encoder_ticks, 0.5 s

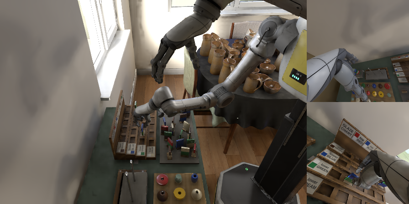R joints 19 12 0 88 -12 -74 36, 664 -399 94, 3 -5 -100, 86 -51 5, 8, tips 16 34 134, 17 67 135, 7 48 77, -11 44 71. L joints 114 31 -72 71 -100 87 -115, 648 -89 598, 0 0 -100, -100 0 0, 104, tips 9 10 133, 25 -112 135, 6 -113 135, -11 -113 131. Torso joints 865. Base. Camera 898 336 888, -30 -71 -64, -91 41 -3
2260,2184,2048,3052,1915,1208,2454,8,16,34,134,17,67,135,7,48,77,-11,44,71,3342,2400,1228,2855,907,3043,735,104,9,10,133,25,-112,135,6,-113,135,-11,-113,131,865,0,0,2048

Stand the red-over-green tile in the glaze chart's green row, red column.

2203,2182,2012,3227,2000,1141,2329,7,16,34,134,17,68,135,7,48,80,-11,44,70,3343,2400,1228,2856,907,3043,736,104,9,10,133,25,-112,135,6,-113,135,-11,-113,131,865,0,0,2048
